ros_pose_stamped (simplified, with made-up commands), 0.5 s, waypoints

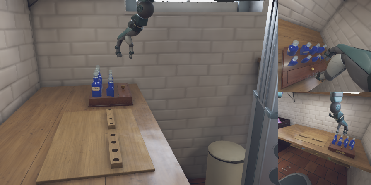R 529 -205 1027, 1 -1 -100, 91 -42 1, 60, tips 15 10 124, 24 84 126, 7 84 125. Camera 145 840 1159, 28 -92 -28, -96 -29 0
pose: {position: {x: 0.5285, y: -0.2045, z: 1.0269}, orientation: {x: 0.844, y: 0.536, z: 0.003, w: 0.007}}
gripper: {position: 0.0595}
thumb: {thumb_x: 0.0151, thumb_y: 0.0096, thumb_z: 0.1242}
index: {index_x: 0.0243, index_y: 0.0839, index_z: 0.1255}
middle: {middle_x: 0.0065, middle_y: 0.0843, middle_z: 0.1255}

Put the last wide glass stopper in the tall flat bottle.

pose: {position: {x: 0.5088, y: -0.1960, z: 1.0167}, orientation: {x: 0.844, y: 0.536, z: -0.001, w: 0.002}}
gripper: {position: 0.0593}
thumb: {thumb_x: 0.0152, thumb_y: 0.0096, thumb_z: 0.1243}
index: {index_x: 0.0243, index_y: 0.0842, index_z: 0.1255}
middle: {middle_x: 0.0065, middle_y: 0.0840, middle_z: 0.1255}
